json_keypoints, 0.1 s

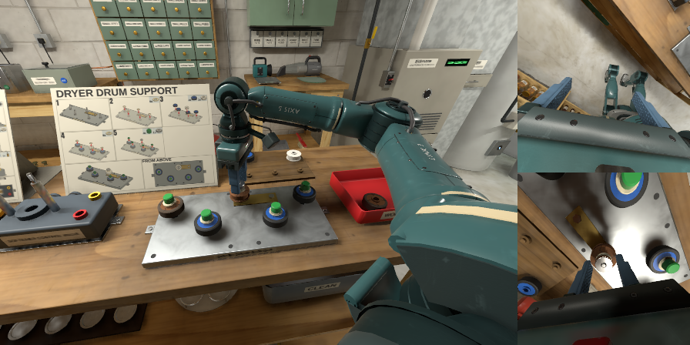R 457 -257 79, -1 0 -100, -63 78 1, 43. L 309 271 302, 0 1 -100, 0 -100 -1, 110. Base. Head -37 34. Camera 100 -53 388, 66 -49 -56, -60 -80 0
{"right": {"points": [457.8, -256.9, 199.3, 476.6, -281.4, 79.1, 436.7, -232.2, 79.5]}, "left": {"points": [309.8, 270.3, 421.9, 309.4, 206.1, 301.4, 309.4, 336.1, 302.3]}, "base": [0.0, 0.0, 0.000], "head": [-0.640, 0.600]}

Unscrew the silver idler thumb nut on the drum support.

{"right": {"points": [457.8, -256.9, 199.5, 464.0, -265.8, 79.4, 449.3, -247.7, 79.6]}, "base": [-0.1, 0.0, 0.000], "head": [-0.638, 0.600]}
